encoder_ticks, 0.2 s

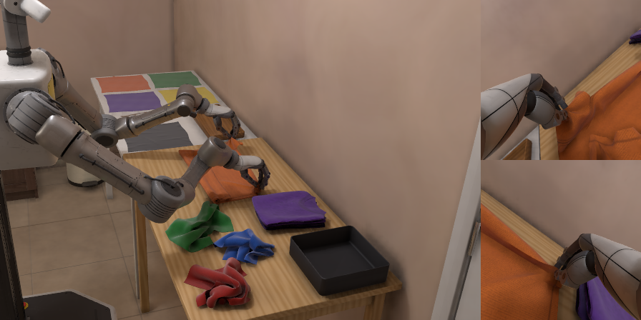R joints 49 25 -64 83 1 -61 76, 773 -45 818, 33 2 -94, 94 5 33, 0, tips 18 47 132, 24 62 135, 6 61 135, -11 57 131. L joints 29 23 -12 96 18 -62 14, 764 263 870, 32 -6 -94, -93 18 -33, 0, tips 18 -46 132, 25 -62 135, 6 -61 135, -12 -57 132. Torso joints 699. Base. Camera 180 -1642 1747, 28 85 -44, 95 -30 4
2608,2335,1324,2990,2058,1356,2911,0,18,47,132,24,62,135,6,61,135,-11,57,131,2373,2304,1910,3141,2252,1345,2203,0,18,-46,132,25,-62,135,6,-61,135,-12,-57,132,699,0,0,2048

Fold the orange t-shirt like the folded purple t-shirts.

2587,2336,1323,2997,1992,1366,2938,0,18,56,128,23,53,132,6,57,133,-11,57,131,2326,2279,1918,3186,2181,1370,2235,0,18,-56,128,24,-53,132,6,-58,133,-12,-58,132,699,0,0,2048
